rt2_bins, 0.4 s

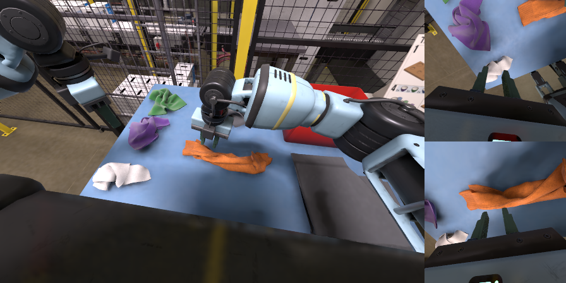R 459 63 105, -1 12 -99, -14 -98 -12, 30. L 416 320 223, 0 -1 -100, -65 -76 1, 31. Base. Head 8 54. Camera 186 11 500, 57 9 -81, 15 -99 0

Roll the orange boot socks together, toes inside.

0 139 173 106 114 127 146 189 128 128 128 128 128 128 182 128 128 128 128 128
